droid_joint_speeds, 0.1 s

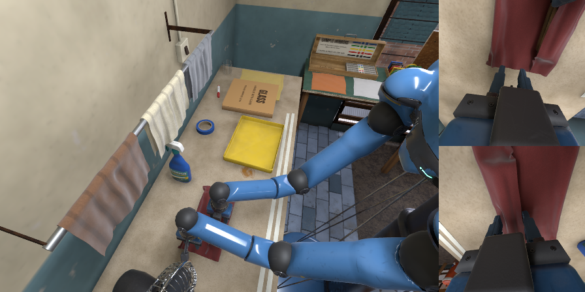R joints -28 33 71 0 -104 -61, 565 39 889, 0 0 -100, 100 -3 0, 46. L joints -5 36 68 0 -104 -87, 639 169 902, 0 0 -100, -100 3 0, 30. Torso joints 691. Base. Camera 449 448 1845, 18 -64 -75, -97 -26 -1

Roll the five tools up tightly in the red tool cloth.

[0.00, 0.00, 0.15, 0.00, -0.14, 0.00, 0.51, 0.00, 0.00, 0.00, 0.00, 0.00, 0.00, 0.68, 0.000, 0.000, 0.000, 0.00]
